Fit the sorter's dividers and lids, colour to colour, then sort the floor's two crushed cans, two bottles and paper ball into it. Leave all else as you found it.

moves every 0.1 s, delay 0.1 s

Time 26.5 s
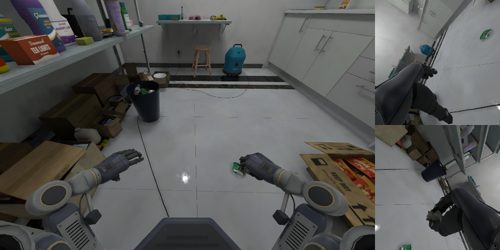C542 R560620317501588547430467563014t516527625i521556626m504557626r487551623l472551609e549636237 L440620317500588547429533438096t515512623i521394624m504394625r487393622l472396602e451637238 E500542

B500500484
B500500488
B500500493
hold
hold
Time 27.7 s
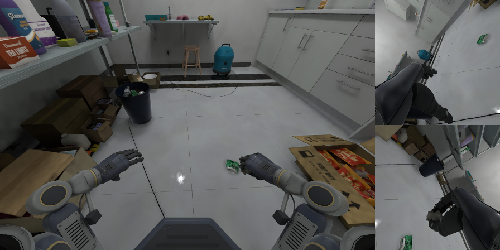C542 R560620317501588547430467563014t516527625i521556626m504557626r487551623l472551609e549636237 L441620317500588547429533438096t515512623i521394624m504394625r487393622l472396602e452637238 E500542

B500500467
B500500461
B500500455
B500500450
B500500445
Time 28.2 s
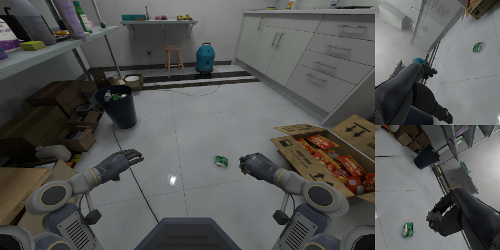C542 R560620317501588547430467563014t516527625i521556626m504557626r487551623l472551609e549636237 L441620317500588547429533438096t515512623i521394624m504394625r487393622l472396602e452637238 E500542

B500500440
B500500435
B500500431
B500500428
B500500425
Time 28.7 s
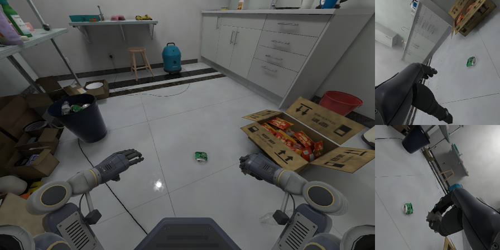C542 R560620317501588547430467563014t516527625i521556626m504557626r487551623l472551609e549636237 L441620317500588547429533438096t515512623i521394624m504394625r487393622l472396602e451637238 E500542

B500500423
B500500421
B500500419
B500500417
B500500417
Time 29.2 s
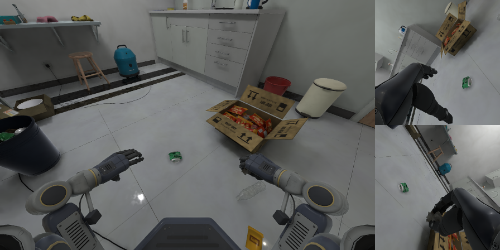C542 R560620317501588547430467563014t516527625i521556626m504557626r487551623l472551609e549636235 L440620317500588547429533438096t515512623i521394624m504394625r487393622l472396602e452637240 E500542

B500500417
B500500418
B500500419
B500500421
B500500423
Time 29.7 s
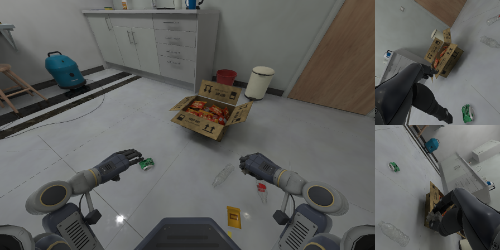C542 R560620317500588547430467563014t516527625i521556626m504557626r487551623l472551609e549636237 L440620317500588547429533438096t515512623i521394624m504394625r487393622l472396602e451637238 E500542

B500500426
B500500429
B500500433
B500500437
B500500441
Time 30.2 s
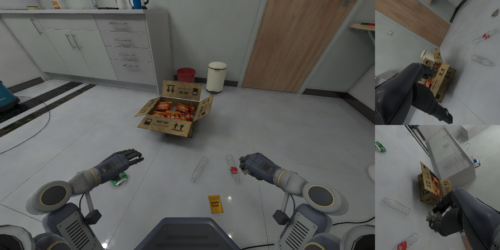C542 R560620317500588547430467563014t516527625i521556626m504557626r487551623l472551609e549636236 L440620317500588547429533438096t515512623i521394624m504394625r487393622l472396602e452637239 E500542

B500500446
B500500451
B500500457
B500500463
B500500469
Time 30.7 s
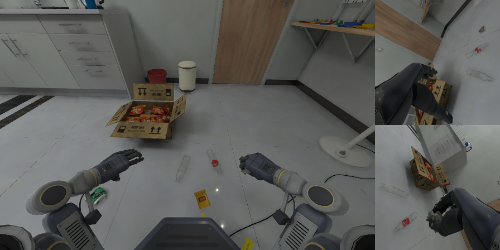C542 R560620317500588547430467563014t516527625i521556626m504557626r487551623l472551609e549636237 L440620317500588547429533438096t515512623i521394624m504394625r487393622l472396602e451637238 E500542

B500500475
B500500481
B500500488
B500500495
hold
